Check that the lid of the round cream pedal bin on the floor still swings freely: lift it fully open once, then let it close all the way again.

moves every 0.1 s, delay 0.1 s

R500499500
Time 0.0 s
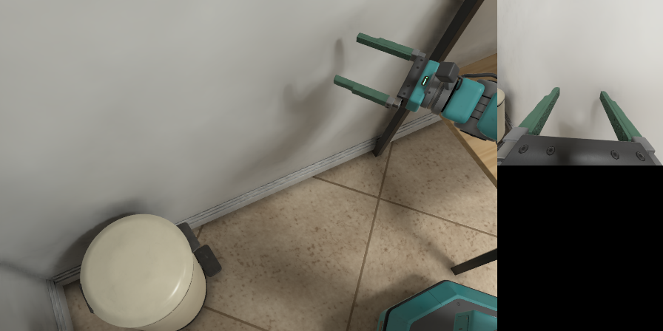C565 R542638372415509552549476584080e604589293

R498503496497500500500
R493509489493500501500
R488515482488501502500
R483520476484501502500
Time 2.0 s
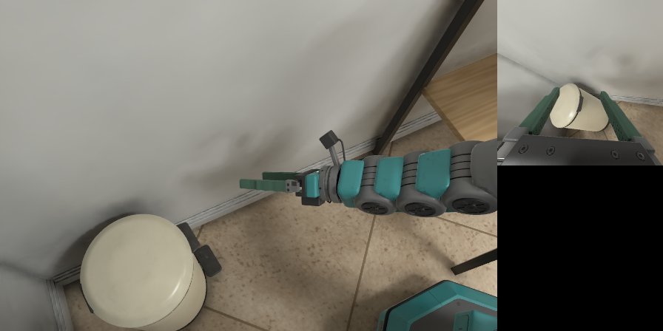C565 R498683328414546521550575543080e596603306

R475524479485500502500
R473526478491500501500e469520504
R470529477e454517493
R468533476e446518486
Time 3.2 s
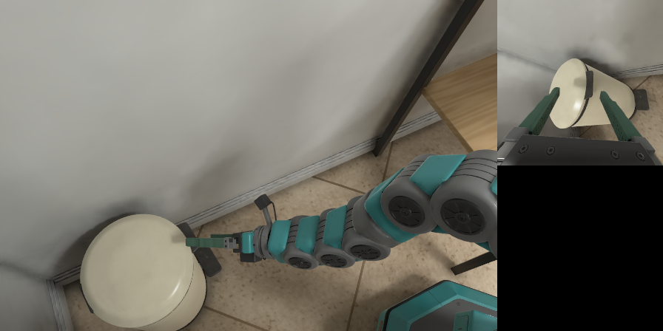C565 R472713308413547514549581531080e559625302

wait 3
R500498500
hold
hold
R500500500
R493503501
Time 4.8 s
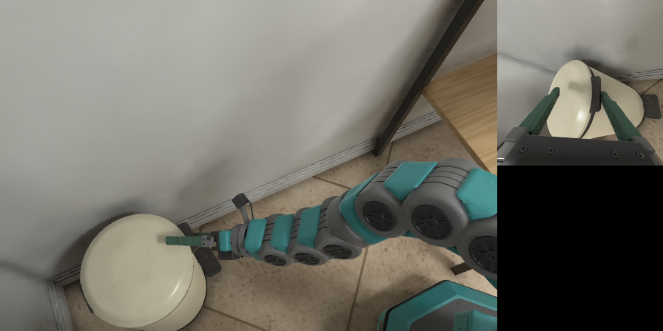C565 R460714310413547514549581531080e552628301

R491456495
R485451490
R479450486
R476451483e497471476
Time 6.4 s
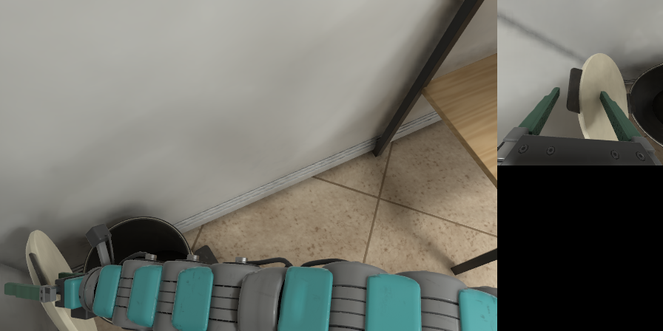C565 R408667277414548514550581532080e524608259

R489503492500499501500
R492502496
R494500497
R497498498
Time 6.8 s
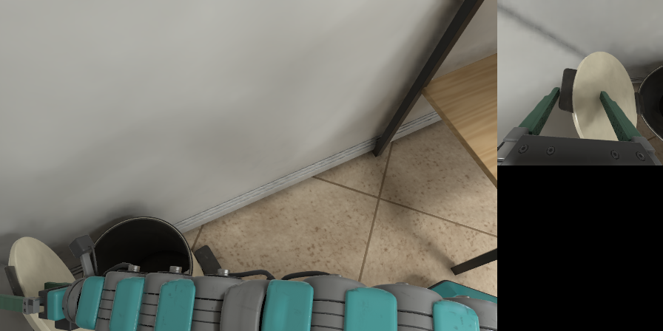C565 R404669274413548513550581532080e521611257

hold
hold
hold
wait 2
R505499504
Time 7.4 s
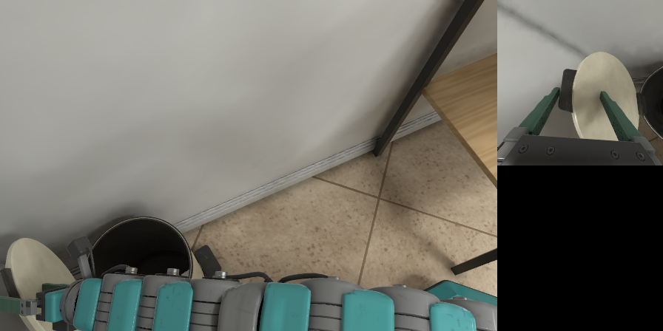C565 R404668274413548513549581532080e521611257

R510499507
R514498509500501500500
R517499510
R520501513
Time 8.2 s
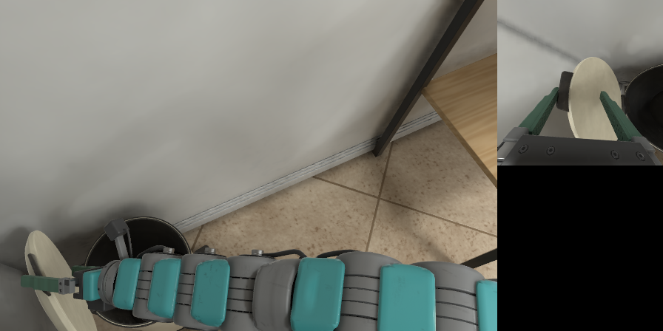C565 R419668284413546514548582532080e533604265

R537511525500501499500
R540515527
R540519527e525503531
R539526525e523509534
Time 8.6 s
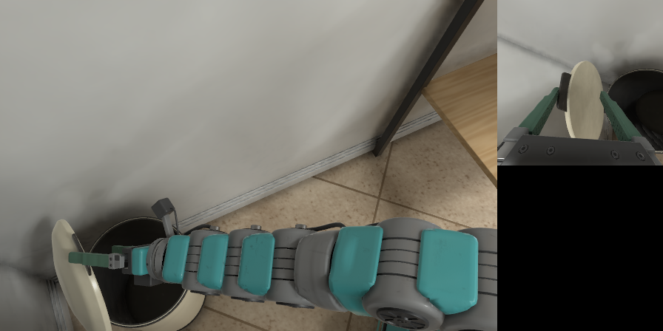C565 R435673294412546516548582532080e545603276

R536530524500500499500
R532536521
R527541518
R524544516
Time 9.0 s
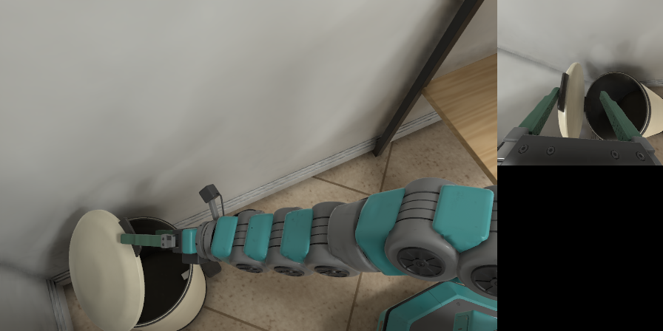C565 R450688304413546516549581531080e551610288

R522544515499499500500e503531528
R517540511e502530525
R512534507e498526517
R507523504e496519510
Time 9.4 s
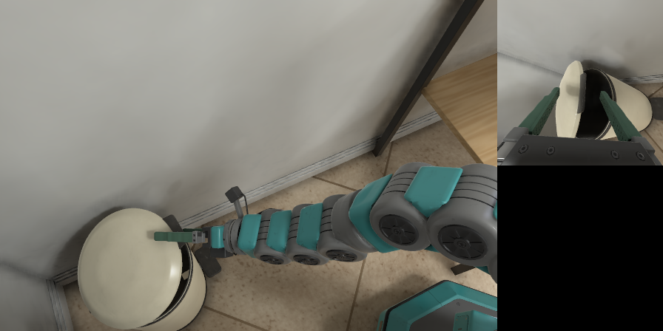C565 R458706309413546515548582531080e551623297

R504517502
R502512501
R501508501
R500504501500500500500
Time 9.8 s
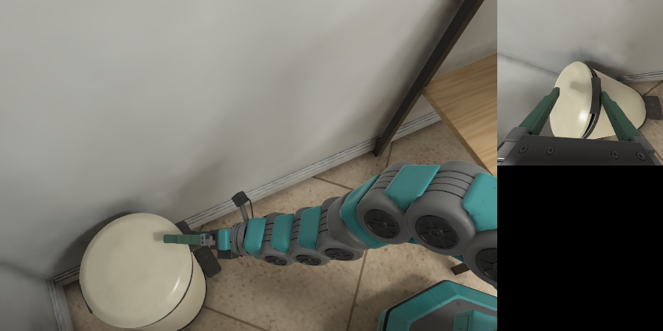C565 R460714310413546515548582531080e549628299

R500502500
R500501500
R500502500
R500502500
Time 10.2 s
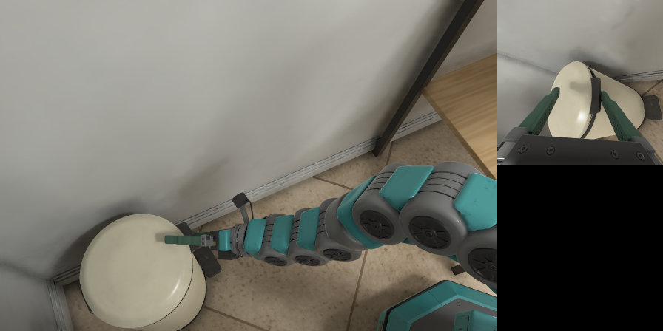C565 R460716310413547515549582531080e549629299

R500502500
R500502500
R501502500
hold
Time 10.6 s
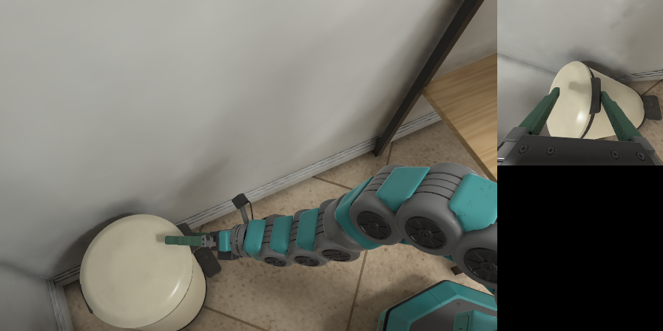C565 R460717310413546515549582531080e548630299

hold
hold
R509500499
R519499497
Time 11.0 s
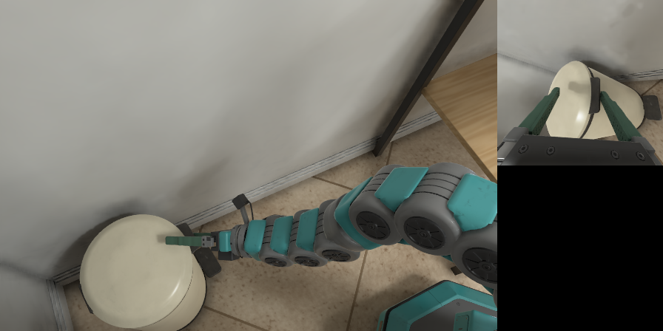C565 R461717310413546515549582531080e549629300

R529493495e521491504
R536486494e529485504
R535479495
R533477494
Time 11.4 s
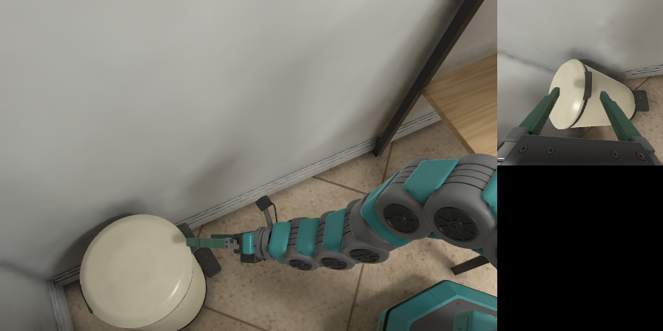C565 R477711308413546515548582531080e560623300

R525477496
R517484496
R508491498
hold
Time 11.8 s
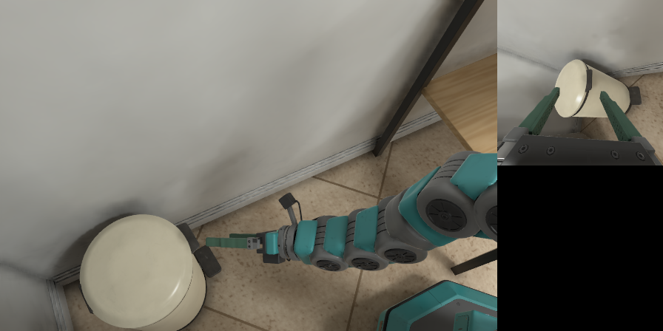C565 R483705306413546515548582531080e568616298

R500499500
hold
hold
hold
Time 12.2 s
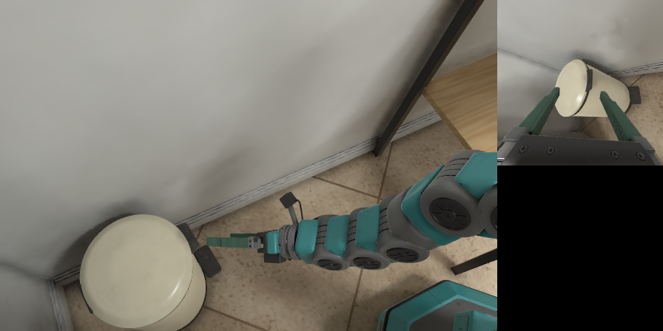C565 R483705306413546515549582531080e568616298

hold
hold
hold
hold
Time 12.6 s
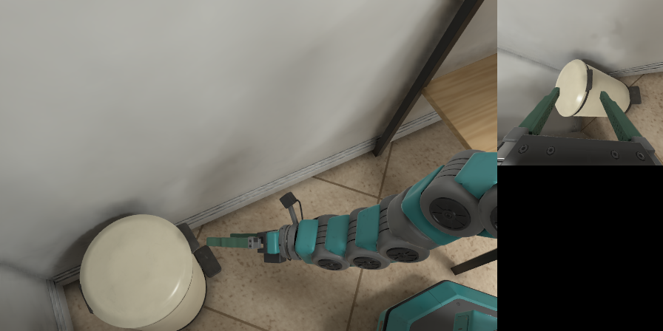C565 R483705306413546515549582531080e568616298

hold
hold
hold
hold
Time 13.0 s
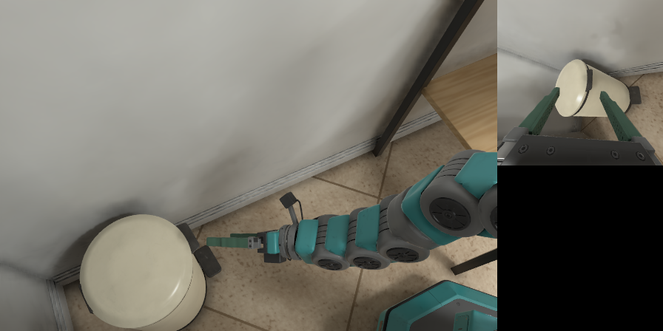C565 R483705306413546515549582531080e568616298

done
